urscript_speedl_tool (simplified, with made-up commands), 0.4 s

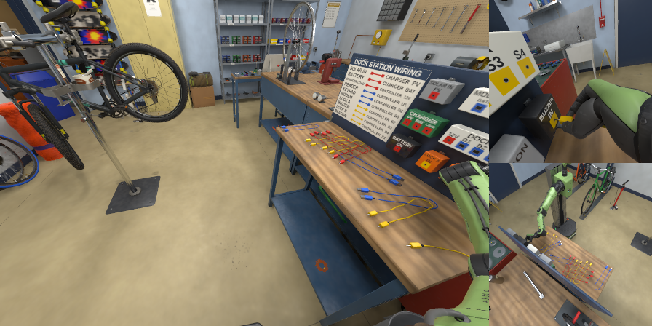R 781 431 253, 74 66 13, 19 -2 -98, 2, tips 17 34 124, 16 58 124, 7 46 62, -10 43 56. Base. Head -8 39. Camera 527, 0 63 77, 100 0 0

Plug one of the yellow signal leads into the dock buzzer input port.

speedl(in_tool([0.006, -0.001, -0.001, 0.02, 0.00, 0.02]), a=5)
rq_move(255)
set_thumb([0.001, 0.023, -0.014])
set_index([0.005, -0.019, -0.012])
set_middle([0.000, 0.000, 0.000])
set_ring([0.000, 0.000, 0.000])
set_base([0.000, 0.000, 0.000])
set_head([0.00, 0.00])
